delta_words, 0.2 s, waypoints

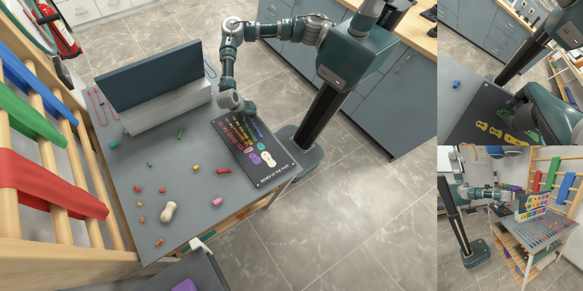R 110 846 629, -1 100 2, 92 0 39, 1, tips 15 35 125, 16 57 126, 6 44 67, -10 41 60, -21 40 55. Base. Camera 1692, -2 88 48, 100 2 0

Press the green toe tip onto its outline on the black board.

R left 1 down 4 away 2 tipright 1 close 1t501504499i501496499m500500500r500500500l500500500 B500500500
